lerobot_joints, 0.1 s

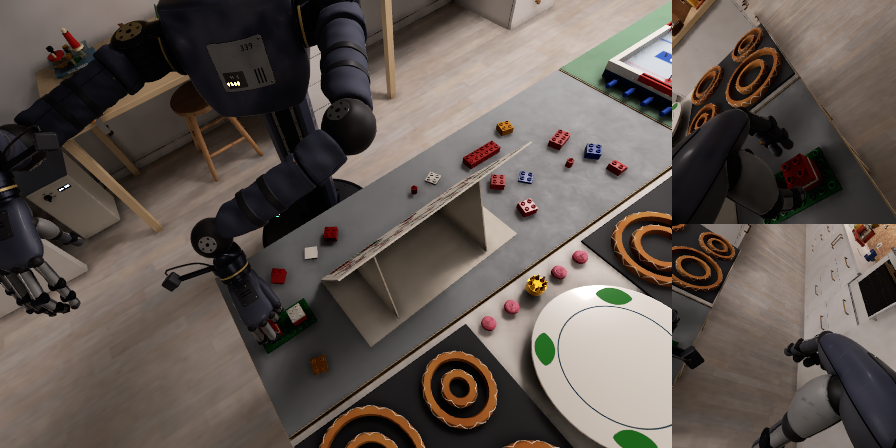R joints 85 44 -53 92 -111 91 -154, 610 -227 335, 0 0 -100, 97 25 0, 96, tips 15 -12 123, 21 106 124, 4 106 125, -13 107 122, -28 104 102. L joints 87 4 -106 72 55 -81 105, 634 0 68, 1 0 -100, -87 -49 -1, 44, tips 15 -16 125, 24 -75 126, 6 -75 125, -10 -42 58, -22 -41 53. Torso joints 669. Base. Camera 893 267 796, -55 -12 -83, 4 98 -17
{"right_j1.pos": 85.2, "right_j2.pos": 43.5, "right_j3.pos": -53.1, "right_j4.pos": 92.1, "right_j5.pos": -111.4, "right_j6.pos": 91.1, "right_j7.pos": -154.0, "right_grip.pos": 100, "right_thumb_x.pos": 15.0, "right_thumb_y.pos": -12.0, "right_thumb_z.pos": 123.1, "right_index_x.pos": 21.1, "right_index_y.pos": 105.6, "right_index_z.pos": 124.2, "right_middle_x.pos": 4.0, "right_middle_y.pos": 106.3, "right_middle_z.pos": 125.3, "right_ring_x.pos": -12.5, "right_ring_y.pos": 106.7, "right_ring_z.pos": 121.6, "right_little_x.pos": -28.2, "right_little_y.pos": 104.4, "right_little_z.pos": 102.2, "left_j1.pos": 87.3, "left_j2.pos": 4.1, "left_j3.pos": -105.9, "left_j4.pos": 71.7, "left_j5.pos": 54.6, "left_j6.pos": -81.1, "left_j7.pos": 105.3, "left_grip.pos": 45, "left_thumb_x.pos": 14.7, "left_thumb_y.pos": -16.2, "left_thumb_z.pos": 124.6, "left_index_x.pos": 24.3, "left_index_y.pos": -74.7, "left_index_z.pos": 125.6, "left_middle_x.pos": 5.7, "left_middle_y.pos": -75.0, "left_middle_z.pos": 125.3, "left_ring_x.pos": -10.0, "left_ring_y.pos": -41.8, "left_ring_z.pos": 57.9, "left_little_x.pos": -22.0, "left_little_y.pos": -40.8, "left_little_z.pos": 52.6, "t1.pos": 668.7, "forward.pos": 0.0, "left.pos": 0.0, "turn_left.pos": 0.0}

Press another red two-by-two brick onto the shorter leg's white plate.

{"right_j1.pos": 85.2, "right_j2.pos": 43.5, "right_j3.pos": -53.1, "right_j4.pos": 92.1, "right_j5.pos": -111.4, "right_j6.pos": 91.2, "right_j7.pos": -154.0, "right_grip.pos": 100, "right_thumb_x.pos": 14.9, "right_thumb_y.pos": -12.0, "right_thumb_z.pos": 123.1, "right_index_x.pos": 21.1, "right_index_y.pos": 105.6, "right_index_z.pos": 124.2, "right_middle_x.pos": 3.9, "right_middle_y.pos": 106.3, "right_middle_z.pos": 125.3, "right_ring_x.pos": -12.6, "right_ring_y.pos": 106.7, "right_ring_z.pos": 121.6, "right_little_x.pos": -28.2, "right_little_y.pos": 104.3, "right_little_z.pos": 102.2, "left_j1.pos": 91.4, "left_j2.pos": 7.7, "left_j3.pos": -103.8, "left_j4.pos": 76.2, "left_j5.pos": 57.0, "left_j6.pos": -81.6, "left_j7.pos": 100.4, "left_grip.pos": 55, "left_thumb_x.pos": 15.1, "left_thumb_y.pos": -12.7, "left_thumb_z.pos": 124.5, "left_index_x.pos": 24.3, "left_index_y.pos": -79.5, "left_index_z.pos": 125.5, "left_middle_x.pos": 5.7, "left_middle_y.pos": -79.8, "left_middle_z.pos": 125.3, "left_ring_x.pos": -10.1, "left_ring_y.pos": -41.0, "left_ring_z.pos": 63.2, "left_little_x.pos": -21.5, "left_little_y.pos": -39.9, "left_little_z.pos": 56.9, "t1.pos": 667.9, "forward.pos": 0.1, "left.pos": 0.0, "turn_left.pos": 0.0}
